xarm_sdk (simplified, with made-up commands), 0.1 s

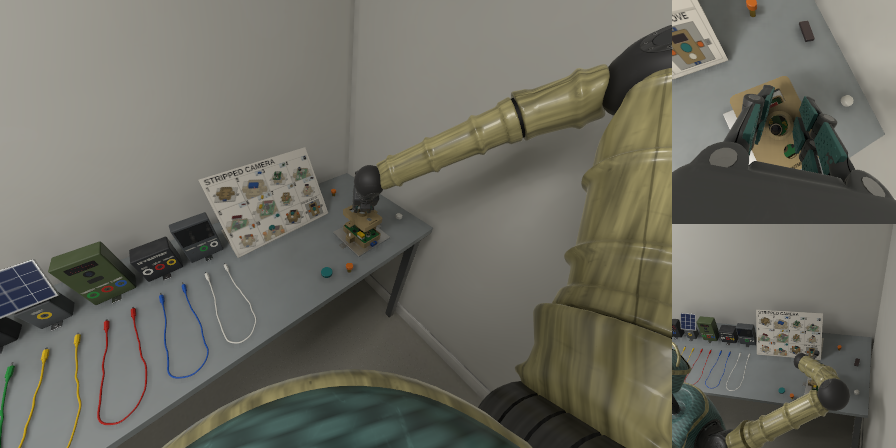R 759 -280 142, 57 -17 -81, -29 -96 0, 36. Base. Head -14 42. Camera 130 -21 652, 72 -18 -67, -24 -97 0
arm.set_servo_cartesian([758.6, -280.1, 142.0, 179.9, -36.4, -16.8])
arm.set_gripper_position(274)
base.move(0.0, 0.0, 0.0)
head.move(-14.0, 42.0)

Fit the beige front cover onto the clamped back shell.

arm.set_servo_cartesian([751.5, -279.8, 127.2, 179.8, -36.1, -16.7])
arm.set_gripper_position(199)
